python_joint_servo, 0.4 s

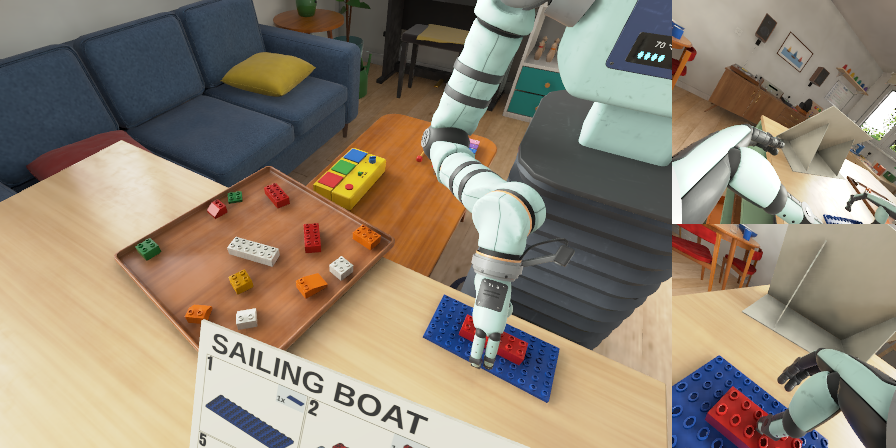R joints 9 13 -29 111 26 -84 65, 412 -80 39, -1 23 -97, 100 0 -1, 42, tips 13 12 105, 17 66 105, 3 67 105. L joints 2 80 -45 107 24 39 96, 362 279 152, 10 -98 -16, -99 -11 5, 81, tips 13 10 103, 18 -89 104, 3 -89 105. Torso joints 286. Base. Camera 754 -138 549, -61 -38 -70, -53 85 0
right.servo_j([0.151, 0.231, -0.513, 1.944, 0.445, -1.469, 1.141])
right.gripper.move(0.042)
right.move_thumb(0.013, 0.012, 0.105)
right.move_index(0.017, 0.066, 0.105)
right.move_middle(0.003, 0.067, 0.105)
left.servo_j([0.036, 1.390, -0.781, 1.861, 0.423, 0.682, 1.683])
left.gripper.move(0.081)
left.move_thumb(0.013, 0.010, 0.103)
left.move_index(0.018, -0.089, 0.104)
left.move_middle(0.003, -0.089, 0.105)
torso.move(0.286)
base.move(0.000, 0.000, 0.000)

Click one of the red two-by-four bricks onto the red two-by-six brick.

right.servo_j([0.154, 0.237, -0.513, 1.976, 0.456, -1.500, 1.158])
right.move_thumb(0.012, 0.011, 0.105)
left.servo_j([0.037, 1.388, -0.783, 1.858, 0.420, 0.683, 1.683])
torso.move(0.287)
